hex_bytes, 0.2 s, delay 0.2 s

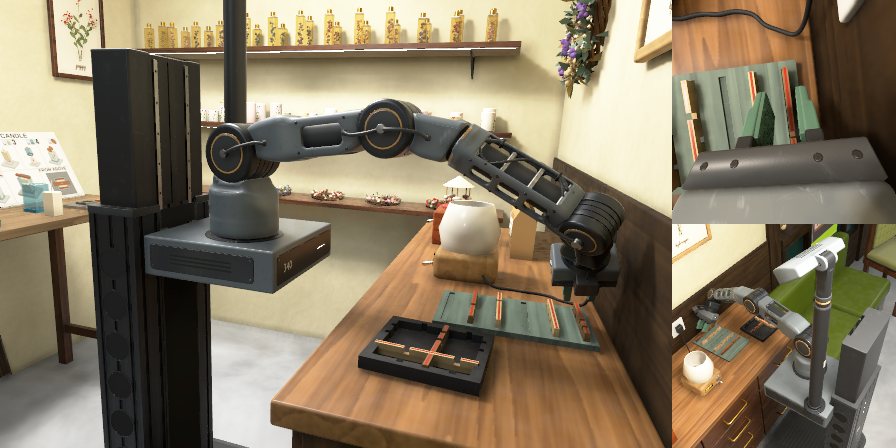R 434 266 814, 30 73 61, 94 -12 -32, 27. Base. Camera 1156, 1 20 98, 100 -3 0

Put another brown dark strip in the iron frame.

7D6809816800800800B76800800800
